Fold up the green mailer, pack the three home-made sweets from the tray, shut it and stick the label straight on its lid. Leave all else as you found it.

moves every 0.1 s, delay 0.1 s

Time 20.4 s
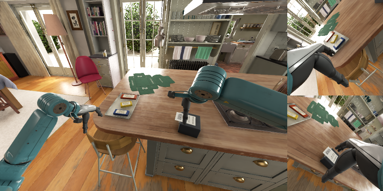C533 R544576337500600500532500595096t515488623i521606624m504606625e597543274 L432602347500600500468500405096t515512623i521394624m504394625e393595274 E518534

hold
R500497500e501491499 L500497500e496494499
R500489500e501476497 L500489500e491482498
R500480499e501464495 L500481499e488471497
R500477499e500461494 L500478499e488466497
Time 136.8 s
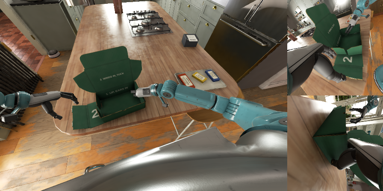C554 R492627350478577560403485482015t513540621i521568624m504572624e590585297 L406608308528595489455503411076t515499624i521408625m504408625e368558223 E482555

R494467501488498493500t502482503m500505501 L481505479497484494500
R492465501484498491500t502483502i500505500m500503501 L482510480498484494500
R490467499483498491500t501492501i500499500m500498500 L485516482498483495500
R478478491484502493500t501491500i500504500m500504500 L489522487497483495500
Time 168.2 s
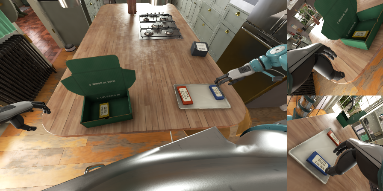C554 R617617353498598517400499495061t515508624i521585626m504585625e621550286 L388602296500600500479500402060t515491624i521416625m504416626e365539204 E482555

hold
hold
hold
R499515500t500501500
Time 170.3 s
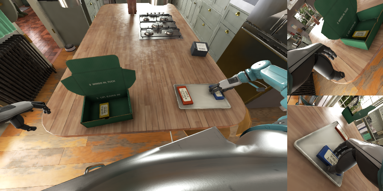C554 R617631353499598517400500495045t515514625i521574626m504574625e617559289 L388602296500600500479500402060t515491624i521416625m504416626e365539204 E482555

hold
Ri500492499m500495500
R500500500
hold
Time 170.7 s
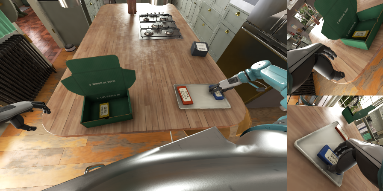C554 R617632353499598517400500495042t516518624i521575625m504575625e617559289 L388602296500600500479500402060t515491624i521416625m504416626e365539204 E482555

Rt500510499
hold
R500498500
R500488500
R500475500
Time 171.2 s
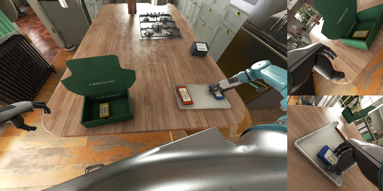C554 R617631353499598517400500495042t515517624i521574625m504574626e618558288 L388602296500600500479500402060t515491624i521416625m504416626e365539204 E482555

R500460500500499500500
R497450499
R485450498500499500500
R470460495500498500500
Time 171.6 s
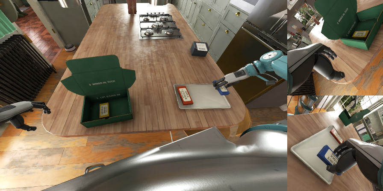C554 R616614353500598518400501494042t515517624i521574625m504574626e623543284 L388602296500600500479500402060t515491624i521416625m504416626e365539204 E482555

R456477491
R447492489499499501500e502469495 Le500500500
R444500488499499501500
R443500489
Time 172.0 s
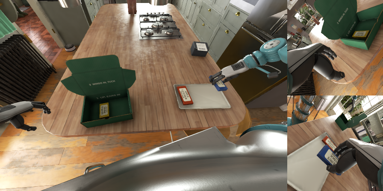C554 R597605349500599517400501492042t515517624i521574625m504574626e625529282 L388602296500600500479500402060t515491624i521416625m504416626e366539204 E482555

R444500489500498501500
R443500489
R443501489
R443500489500499501500
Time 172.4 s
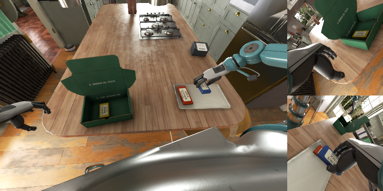C554 R576606345499599517401501490042t515517624i521574625m504574626e624530282 L388602296500600500479500402060t515491624i521416625m504416626e365539204 E482555

R444500490500498501500
R444500490
R444499490500499501500
R443499490
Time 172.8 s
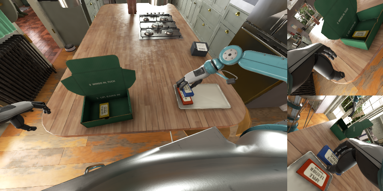C554 R549606340498599517401500488042t515517624i521574625m504574626e620553287 L388602296500600500479500402060t515491624i521416625m504416626e365539204 E482555

R443500489500499500500
R444500489
R444500489500498500500
R444500489
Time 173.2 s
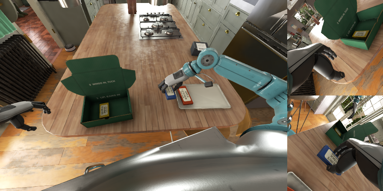C554 R526606336498599517401500486042t515517624i521574625m504574626e607569297 L388602296500600500479500402060t515491624i521416625m504416626e365539204 E482555

R444500490
R444500490500499501500
R443499491
R443499491501498501500
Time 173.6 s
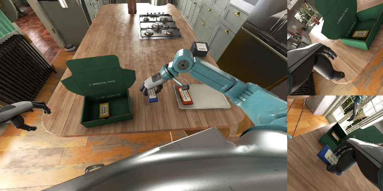C554 R502606332498599516401500484042t515517624i521574625m504574626e587578306 L388602296500600500479500402060t515491624i521416625m504416626e365539204 E482555

R444499491
R444499491500499500500
R443499491500499500500
R444500491
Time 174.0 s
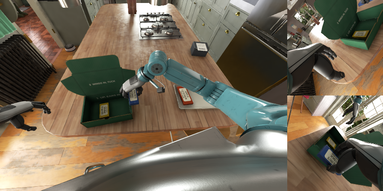C554 R478605328497599517402500483042t515517624i521574625m504574626e565582312 L388602296500600500479500402060t515491624i521416625m504416626e365539204 E482555

R448505492500498501500
R456510493
R474508496
R491503498
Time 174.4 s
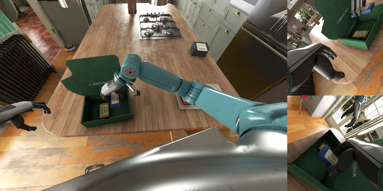C554 R458608325497599516402500481042t515517624i521574625m504574626e548582312 L388602296500600500479500402060t515491624i521416625m504416626e366539204 E482555

hold
hold
hold
R500518501
